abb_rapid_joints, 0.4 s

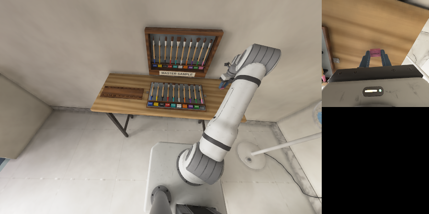R joints 27 51 74 1 55 -44, 649 -292 28, 0 1 -100, 30 -96 -1, 31. Torso joints 448. Base. Camera -5 155 655, 55 4 -83, 8 -100 0
MoveAbsJ [26.6,50.5,74.3,0.6,55.3,-44.1], vmax, fine, tool0;
g_MoveTo 30.7;
Set_torso [448.4];
Set_base [0.0,0.0,0.0];

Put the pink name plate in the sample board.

MoveAbsJ [25.0,39.9,88.4,0.6,51.7,-39.0], vmax, fine, tool0;
g_MoveTo 0.7;
Set_base [0.1,0.0,0.0];
